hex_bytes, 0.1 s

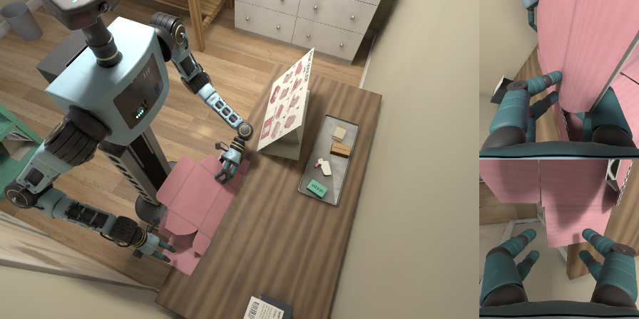R -282 1069 177, 32 94 -14, 86 -35 -37, 63, tips 18 -40 132, 19 40 131, -19 40 131, -19 -40 131. L -77 1047 458, -48 35 -81, -45 70 56, 0, tips 18 10 128, 19 -3 125, -19 -6 129, -19 7 128. Base. Camera 1113, 0 89 46, 100 0 0

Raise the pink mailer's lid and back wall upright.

8008008008008008006D48008008008008008008008008008008008008028368197617D4894FFF800800800800800800800800800800800800800800800
